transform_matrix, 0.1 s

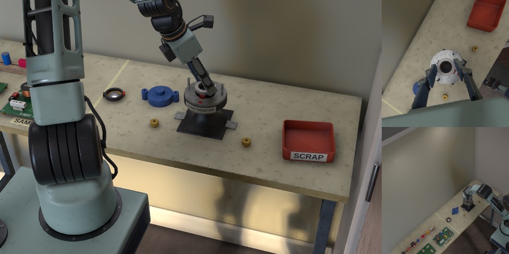R 565 -76 136, 28 -30 -91, -73 -69 0, 53. Base. Camera -527 -402 944, 72 24 -64, 30 -95 -2
matrix: 0.626 -0.727 0.283 0.565 -0.661 -0.687 -0.302 -0.076 0.414 0.002 -0.910 0.136; gripper: 0.053
base: 0.000 0.000 0.000

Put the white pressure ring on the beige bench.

gripper: 0.045
